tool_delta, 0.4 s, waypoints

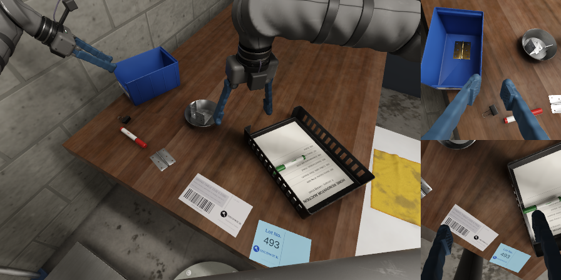R 85 413 391, 0 100 0, 97 0 25, 124. L -334 424 628, 55 77 32, 51 0 -86, 32. Camera 1418, 0 80 59, 100 0 0

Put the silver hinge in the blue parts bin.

R500500500500500500500 L468481591510510490500
